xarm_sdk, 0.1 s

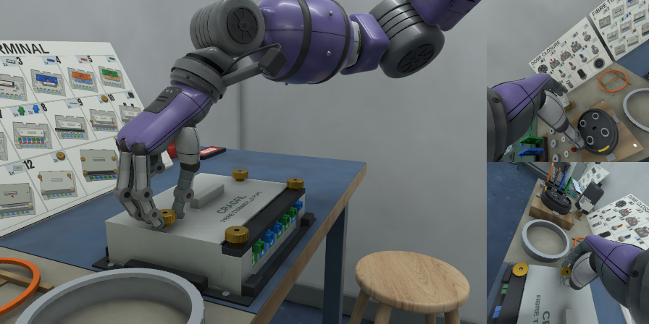R 423 36 74, -1 -1 -100, 42 91 -1, 15, tips 15 32 124, 24 62 125, 6 61 125, -10 42 57. L 411 353 255, 0 0 -100, -100 0 0, 96, tips 15 12 123, 21 -106 124, 4 -106 125, -13 -107 122. Base. Camera 156 400 245, 41 -88 -25, -91 -42 -1
right.set_servo_cartesian([423.0, 35.5, 73.6, -179.4, -0.2, 155.2])
right.set_gripper_position(131)
right.move_thumb(14.7, 31.7, 124.2)
right.move_index(24.0, 61.9, 125.4)
right.move_middle(5.8, 61.2, 124.5)
right.move_ring(-10.3, 41.6, 56.8)
left.set_servo_cartesian([411.4, 352.9, 254.9, 180.0, 0.0, -90.0])
left.set_gripper_position(850)
left.move_thumb(15.0, 12.0, 123.1)
left.move_index(21.1, -105.7, 124.2)
left.move_middle(3.9, -106.2, 125.3)
left.move_ring(-12.6, -106.9, 121.5)
base.move(0.0, 0.0, 0.0)

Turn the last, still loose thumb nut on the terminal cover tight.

right.set_servo_cartesian([423.5, 36.2, 73.6, -179.7, 0.3, 126.2])
right.set_gripper_position(1)
right.move_thumb(17.1, 43.1, 121.0)
right.move_index(22.4, 54.6, 123.4)
right.move_middle(5.7, 57.5, 123.4)
right.move_ring(-10.2, 42.4, 55.9)
left.set_servo_cartesian([411.5, 352.9, 255.0, 180.0, 0.1, -90.0])
base.move(0.0, -0.2, 0.0)
